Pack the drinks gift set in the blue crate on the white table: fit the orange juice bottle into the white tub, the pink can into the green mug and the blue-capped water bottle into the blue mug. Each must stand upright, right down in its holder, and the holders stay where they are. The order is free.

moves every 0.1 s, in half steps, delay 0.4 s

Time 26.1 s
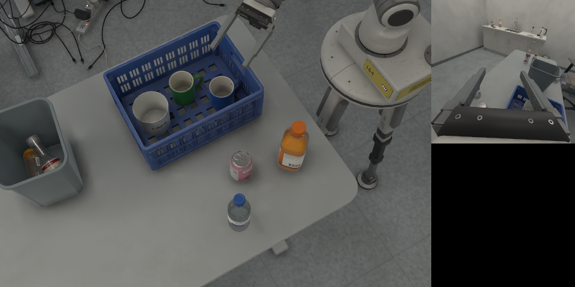C565 R496745417444524421418498557080e594671468

hold
R501510496504500499500
R503528491507498496500
R506556479512496492500
R509582470520492489500
R511604463525492486500
R513612462529492484500
R514618460530492482500
R514618460530490484500
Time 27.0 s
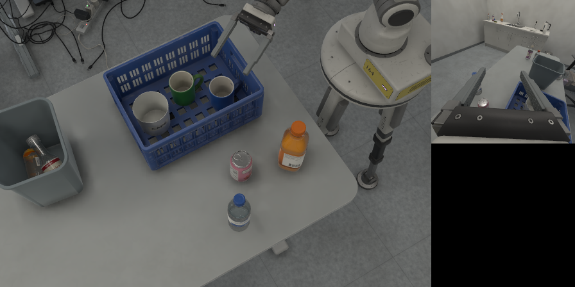C565 R497752414446531421417497556080e592671467

R514618460530490484500
R515616462529490484500
R515616462530492482500
R515618462530492482500
R515612462529492484500
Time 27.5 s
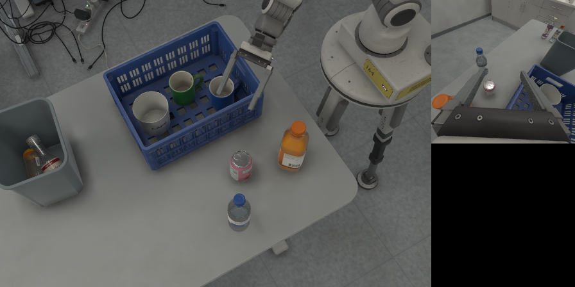C565 R500780405458555428412496548080e577675462

R513606464527492485500
R512588471523492486500
R508566479516494491500
R505536490509498495500
R503514495
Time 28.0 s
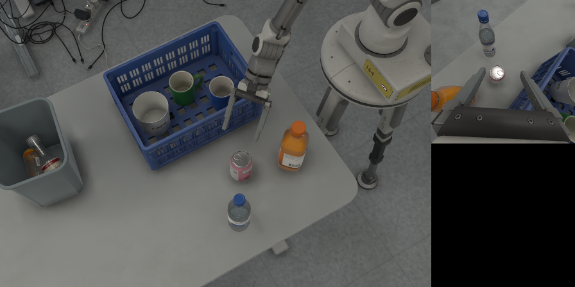C565 R504811394474578443408499540080e557687449

R500502500502500499500
R500500500
hold
R499502498
R498508492
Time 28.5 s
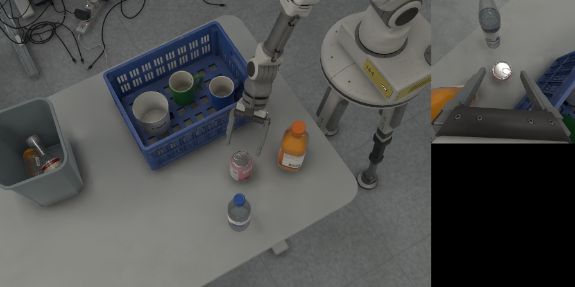C565 R505821391480584449407500538080e552692444

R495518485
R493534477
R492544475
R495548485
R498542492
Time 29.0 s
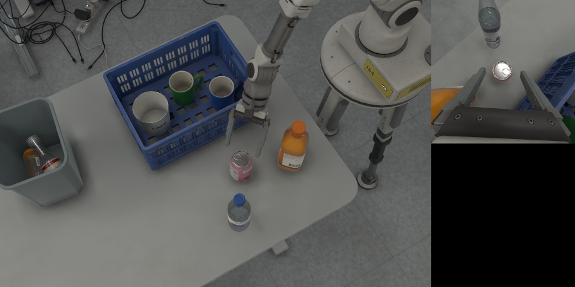C565 R505822390480584449407500537080e551693443

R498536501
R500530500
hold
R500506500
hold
